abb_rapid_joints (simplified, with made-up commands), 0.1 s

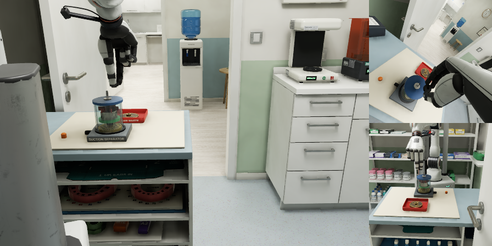R joints 34 -10 106 -2 58 -40, 516 -237 204, -1 0 -100, 96 -28 -1, 20, tips 21 44 176, 33 86 177, 9 84 178, -14 60 80, -31 59 73. Torso joints 426. Base. Camera -517 -143 397, 90 -29 -32, -31 -95 -1
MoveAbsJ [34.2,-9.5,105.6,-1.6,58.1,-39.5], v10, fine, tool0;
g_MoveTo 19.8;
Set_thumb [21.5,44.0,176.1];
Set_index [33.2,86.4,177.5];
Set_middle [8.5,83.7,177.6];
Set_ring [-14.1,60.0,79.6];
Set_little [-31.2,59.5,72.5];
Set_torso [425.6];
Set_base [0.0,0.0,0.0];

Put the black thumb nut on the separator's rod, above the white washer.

MoveAbsJ [31.0,-9.3,105.5,-3.1,57.0,-35.3], v200, fine, tool0;
g_MoveTo 5.2;
Set_thumb [22.5,55.4,173.6];
Set_index [32.3,80.7,175.7];
Set_middle [8.3,78.6,175.7];
Set_ring [-14.3,60.4,79.1];
Set_little [-30.7,59.5,72.5];
Set_base [0.0,-0.1,0.0];
